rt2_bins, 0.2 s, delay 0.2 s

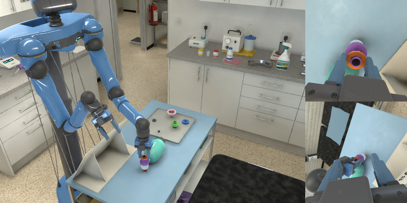R 536 -169 340, 57 6 -82, -65 -57 -50, 64. L 623 -25 118, 0 0 -100, -93 -36 0, 40. Base. Camera 1344 -976 1222, -48 70 -52, 83 55 -2

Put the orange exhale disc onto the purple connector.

0 128 128 128 128 128 128 81 128 128 122 128 129 128 106 128 128 128
